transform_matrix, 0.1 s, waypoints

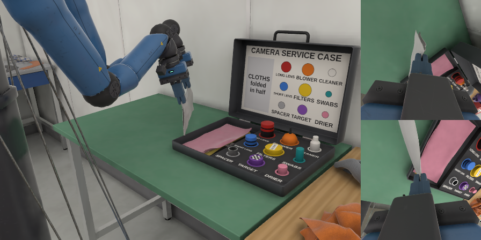R 417 179 162, 23 -5 -97, 95 -22 24, 2. L 462 374 161, 23 -5 -97, 95 -22 24, 2. Base. Camera 315 -881 498, 8 93 -36, 99 -11 -6
right matrix: 0.227 0.946 0.232 0.417 0.974 -0.222 -0.049 0.179 0.005 0.237 -0.971 0.162; gripper: 0.002
left matrix: 0.227 0.946 0.232 0.462 0.974 -0.221 -0.054 0.374 0.000 0.239 -0.971 0.161; gripper: 0.002
base: 0.000 0.000 0.000

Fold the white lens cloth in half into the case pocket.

right matrix: 0.330 0.923 0.198 0.412 0.944 -0.322 -0.073 0.180 -0.003 0.211 -0.977 0.161; gripper: 0.000
left matrix: 0.334 0.921 0.200 0.478 0.943 -0.326 -0.071 0.367 0.000 0.212 -0.977 0.160; gripper: 0.000
base: 0.000 0.000 -0.001
